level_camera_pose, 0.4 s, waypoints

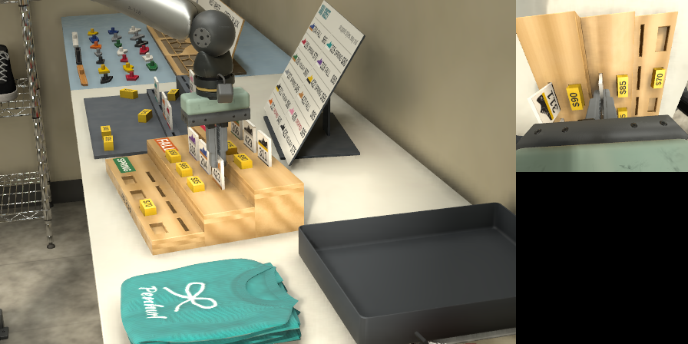R -82 510 1419, 0 100 1, -94 0 -33, 4. Base. Camera 612, -1 35 94, 100 2 0
R480627605500600501406500467004 B500500500

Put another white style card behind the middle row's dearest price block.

R480629605500600501406500467000
